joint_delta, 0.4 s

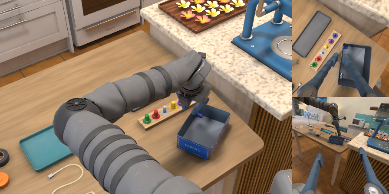R joints -25 34 21 124 -90 69 -106, 401 -249 146, 53 83 -18, 82 -45 34, 124. L joints 81 38 -93 96 -137 77 5, 635 147 89, 38 -12 -92, -58 -80 -14, 15. Camera -194 350 935, 72 -6 -69, -10 -99 -2

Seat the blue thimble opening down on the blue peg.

R500500500500501500499500 L529412468438515584482500
